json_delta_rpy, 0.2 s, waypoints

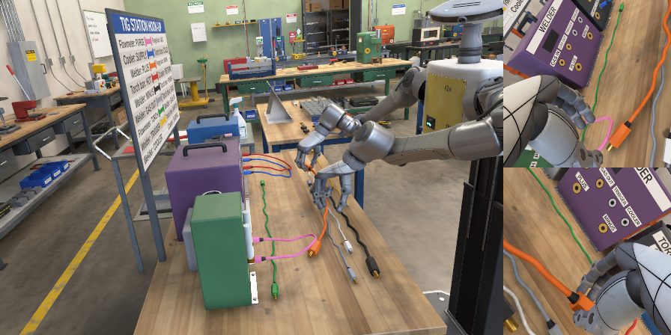R 523 -256 103, 6 -19 -98, 95 31 0, 20, tips 16 32 134, 26 68 135, 7 69 135, -11 47 60. L 549 219 165, 14 15 -98, -72 69 1, 38, tips 14 -23 134, 26 -77 135, 7 -78 136, -11 -43 71. Base. Camera 775 1116 650, -1 -93 -36, -99 5 -9

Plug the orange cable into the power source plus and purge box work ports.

{"right": {"position": {"x": 16.3, "y": -33.3, "z": 1.2}, "rotation": {"roll": 0.0, "pitch": 0.1, "yaw": -4.0}, "grip": 0.05, "thumb": {"thumb_x": -3.0, "thumb_y": 25.9, "thumb_z": -10.0}, "index": {"index_x": -2.9, "index_y": -13.3, "index_z": -3.9}, "middle": {"middle_x": -1.5, "middle_y": -11.3, "middle_z": -4.4}, "ring": {"ring_x": 0.0, "ring_y": 0.1, "ring_z": 0.0}}, "left": {"position": {"x": 2.4, "y": -27.6, "z": 7.3}, "rotation": {"roll": 0.2, "pitch": -0.5, "yaw": 9.0}, "thumb": {"thumb_x": 0.0, "thumb_y": 0.5, "thumb_z": -0.2}, "index": {"index_x": 0.0, "index_y": -0.6, "index_z": 0.5}, "ring": {"ring_x": 0.0, "ring_y": 0.0, "ring_z": -0.4}}, "base": {"forward": -0.2, "left": -0.6, "turn_left": 0.0}}
